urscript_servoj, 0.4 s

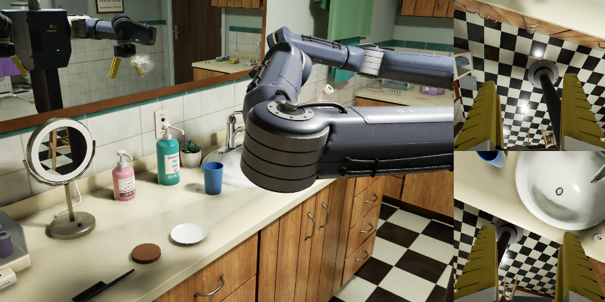R joints 85 32 -74 83 131 -130 87, 674 -207 270, 0 0 -100, 16 -99 0, 110. L joints 94 54 -84 126 -123 118 -138, 463 263 283, 1 0 -100, 16 -99 0, 110. Camera 135 1041 668, 47 -80 -37, -86 -51 1
servoj([1.4908, 0.5498, -1.2863, 1.4450, 2.2856, -2.2640, 1.5269]) # right
rq_move(0) # right
servoj([1.6489, 0.9424, -1.4694, 2.1958, -2.1460, 2.0633, -2.4160]) # left
rq_move(0) # left

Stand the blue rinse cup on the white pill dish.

servoj([1.4742, 0.6803, -1.2639, 1.5104, 2.3050, -2.2787, 1.4710]) # right
servoj([1.6079, 0.7704, -1.5012, 2.0489, -2.2421, 1.9801, -2.3879]) # left
